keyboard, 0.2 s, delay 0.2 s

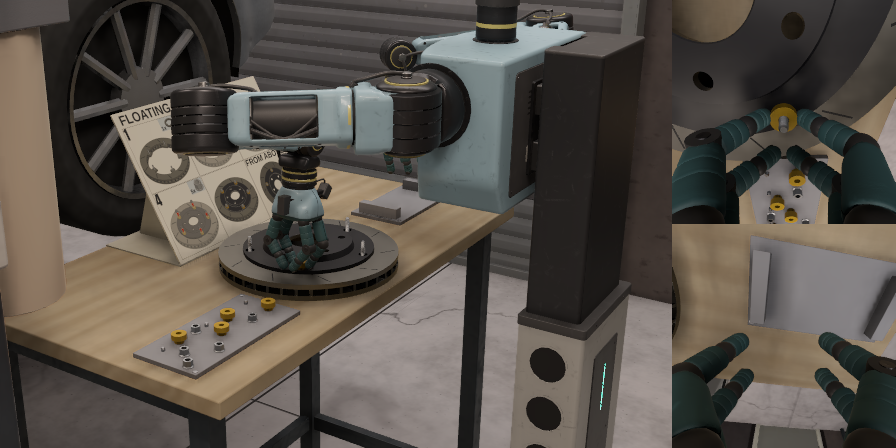R 144 577 1940, 9 99 -4, 40 0 92, 59, tips 19 -37 131, 19 38 131, -19 37 131, -19 -37 131. L -70 642 1558, -6 99 -9, 83 0 -56, 19, tips 19 17 131, 19 -18 131, -19 -10 129, -19 10 129. Base. Camera 1546, 0 35 94, 100 0 0

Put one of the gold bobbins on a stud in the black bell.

R> x1 L> d1 r5 z18 thumb 0 7 0 index 0 -6 0 middle 0 -8 2 ring 0 8 2
